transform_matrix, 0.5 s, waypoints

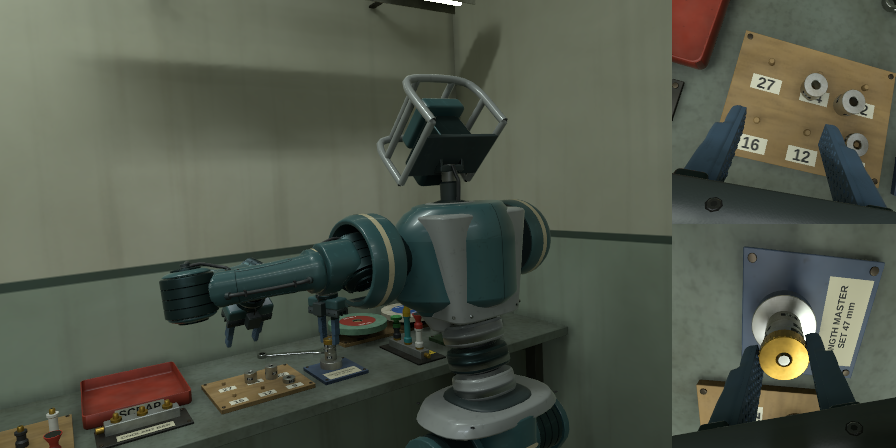R 461 64 939, 0 0 -100, -95 -30 0, 34. L 421 335 1009, 55 0 -84, 1 -100 0, 58. Base. Camera -720 740 1365, 85 -52 -7, -52 -85 -6
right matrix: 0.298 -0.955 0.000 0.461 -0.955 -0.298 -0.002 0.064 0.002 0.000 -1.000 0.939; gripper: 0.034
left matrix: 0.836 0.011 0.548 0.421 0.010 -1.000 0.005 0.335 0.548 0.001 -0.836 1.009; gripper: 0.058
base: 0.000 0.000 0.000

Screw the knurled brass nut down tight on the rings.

right matrix: 0.108 -0.994 0.000 0.461 -0.994 -0.108 0.004 0.065 -0.004 0.000 -1.000 0.940; gripper: 0.024
